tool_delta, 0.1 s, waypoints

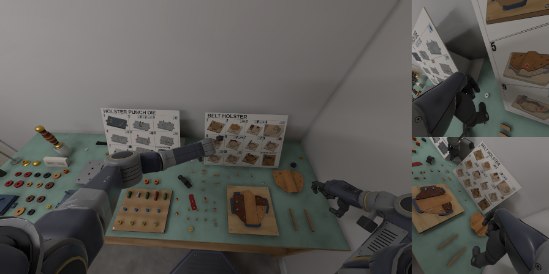R 425 575 199, 0 100 0, -37 0 93, 35, tips 15 13 111, 15 81 112, 6 43 74, -10 41 66, -21 39 60. L -55 700 482, 0 100 0, 62 0 -79, 14, tips 17 -26 107, 18 -67 108, 6 -43 74, -10 -41 66, -22 -39 59. Base. Head 3 48. Camera 768, 0 74 67, 100 0 0

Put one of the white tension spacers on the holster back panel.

R500499500500500500499t500501499i500500499m500500500l500499499 L492468500501500493500t500500500i499499500m500500500r500500500l501500499 B501500500 E501500
